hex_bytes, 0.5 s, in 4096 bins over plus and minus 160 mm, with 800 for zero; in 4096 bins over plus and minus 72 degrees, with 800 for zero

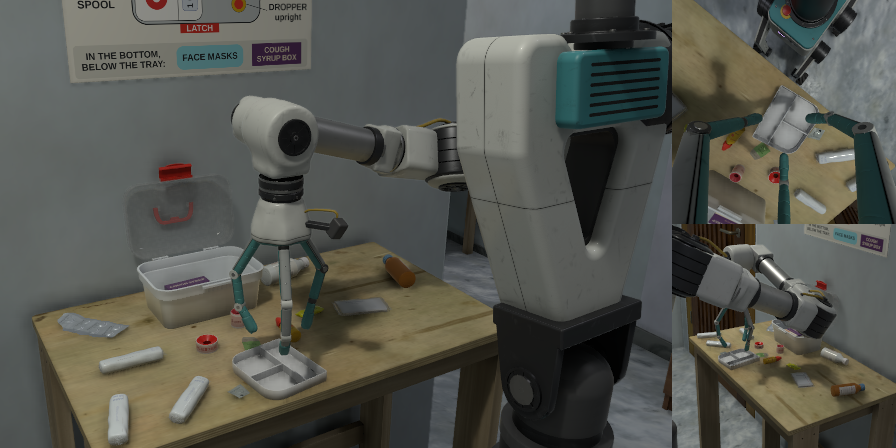R -66 490 880, 0 100 0, -76 0 -64, 75, tips 0 -44 199, 38 22 200, -38 22 200. Base. Camera 558, 1 35 94, 100 -3 0

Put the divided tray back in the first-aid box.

7FF7F190B80A80A801C408008ED7FE7337898028CE792800800800800
